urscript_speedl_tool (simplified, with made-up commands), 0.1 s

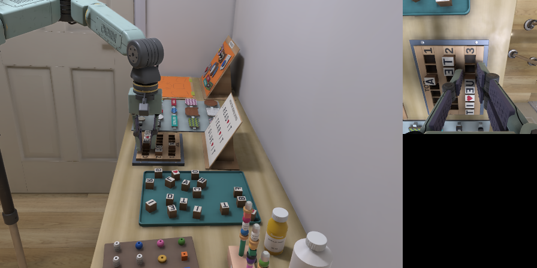R -124 451 845, 0 100 0, -100 0 -8, 24. Base. Camera 493, 3 44 90, 100 -6 0

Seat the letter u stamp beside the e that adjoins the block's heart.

speedl(in_tool([0.002, 0.002, -0.037, 0.00, 0.00, 0.00]), a=5)
rq_move(186)
set_base([0.000, 0.000, 0.00])
